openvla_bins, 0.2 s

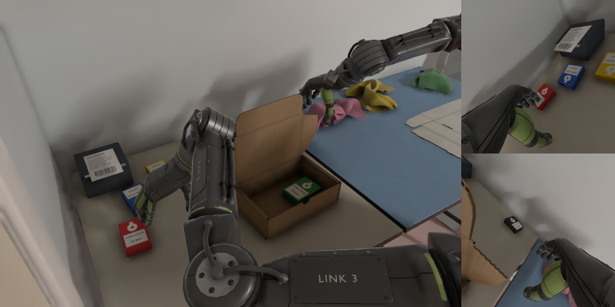R 229 -113 971, -3 76 65, -61 -53 60, 72, tips 15 4 125, 21 91 125, 4 90 126, -13 91 122, -28 93 108. L -130 119 752, 4 81 58, 99 -11 10, 70, tips 15 -4 125, 21 -89 126, 4 -89 125, -13 -90 122, -27 -88 110. Base. Camera 616, -3 -81 -59

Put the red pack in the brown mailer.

128 128 128 128 128 128 192 128 128 128 128 128 128 128 128 128 128 128 128 128 128 128 97 138 131 127 106 112 187 128 128 128 128 128 128 128 128 128 128 128 128 128 128 128 128 128 128
